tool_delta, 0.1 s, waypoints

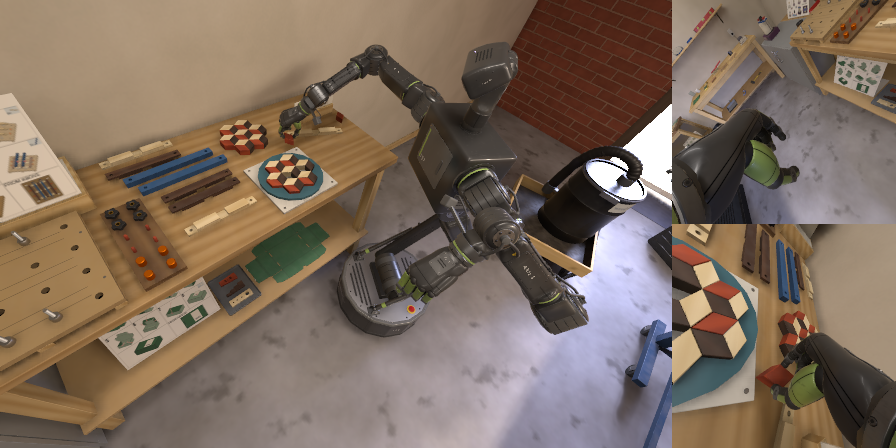R -88 813 1073, -4 98 18, -97 0 -23, 17, tips 15 25 124, 15 69 125, 6 45 63, -10 42 56, -22 41 51. L 256 607 307, -1 100 0, 89 1 45, 29, tips 14 -16 124, 15 -77 125, 6 -43 74, -10 -41 66, -21 -39 59. Base. Camera 889, 11 79 61, 99 -14 0

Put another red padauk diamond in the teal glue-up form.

R571484486495500478485t501513497i502487497m500500500r501500500l501499501 L500500500500500499501t500501500i500500500m500500499r500500499l499500499 B500500500
